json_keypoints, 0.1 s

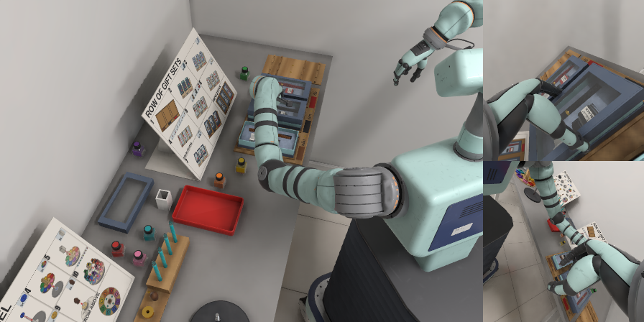R 358 -78 328, 0 0 -100, 9 100 0, 23, tips 12 15 105, 13 64 106, 5 36 62. L 631 167 59, 0 -10 -99, -81 58 -6, 81, tips 13 13 102, 18 -90 104, 3 -90 105. Base. Camera -332 653 1142, 57 -21 -79, -35 -94 0
{"right": {"points": [358.6, -78.5, 448.1, 356.6, -99.5, 328.0, 360.2, -56.9, 328.1], "thumb": [12.4, 14.8, 104.7], "index": [12.6, 63.9, 105.6], "middle": [5.4, 36.4, 62.3]}, "left": {"points": [630.4, 179.4, 178.4, 589.6, 196.3, 56.0, 671.4, 138.1, 62.0], "thumb": [12.7, 12.9, 102.2], "index": [17.8, -90.2, 103.8], "middle": [3.5, -90.1, 104.5]}, "base": [0.0, 0.0, 0.000]}

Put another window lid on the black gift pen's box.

{"right": {"points": [358.8, -78.2, 448.0, 356.7, -99.4, 328.0, 360.4, -56.8, 328.0], "thumb": [13.1, 14.0, 104.8], "index": [13.1, 64.4, 105.6], "middle": [5.4, 36.5, 61.6]}, "left": {"points": [630.7, 179.7, 174.1, 592.1, 195.1, 51.9, 669.4, 140.1, 57.6], "thumb": [12.5, 2.5, 104.9], "index": [17.7, -81.0, 106.5], "middle": [3.5, -88.3, 104.9]}, "base": [-0.1, 0.1, 0.000]}
